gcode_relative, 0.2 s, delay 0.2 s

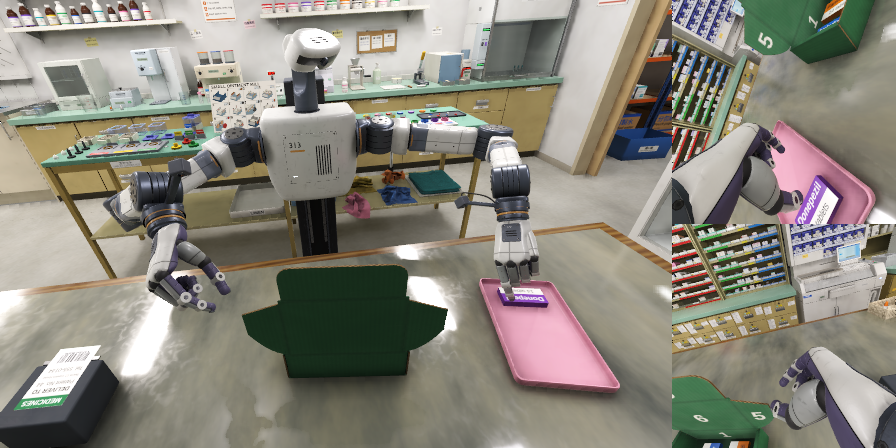R 673 -182 226, 29 69 -67, 92 -38 0, 11, tips 15 28 124, 15 65 125, 6 44 75, -10 40 66, -21 39 59. L 592 397 84, 19 28 -94, -82 57 0, 39, tips 15 -9 124, 15 -84 125, 6 -43 74, -10 -40 66, -21 -39 59. Base. Camera 1041 -15 569, -84 7 -53, 12 99 -5

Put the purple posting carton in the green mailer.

T1 G91 G1 X0.0 Y0.0 Z0.0 A0.0 B0.0 C0.0 S11.2
T2 G91 G1 X-6.7 Y19.6 Z-4.1 A-0.3 B-0.2 C8.0 S39.5
